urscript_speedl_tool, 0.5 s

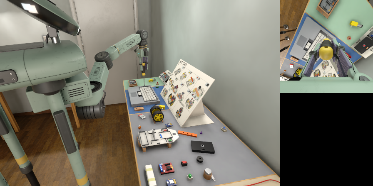R 9 367 1201, 0 100 0, 71 0 70, 31. Base. Camera 555, -2 44 90, 100 5 0

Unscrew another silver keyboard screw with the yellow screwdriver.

speedl(in_tool([-0.006, -0.002, 0.000, -0.01, -0.01, -1.72]), a=5)
rq_move(209)
set_base([0.000, 0.000, 0.000])
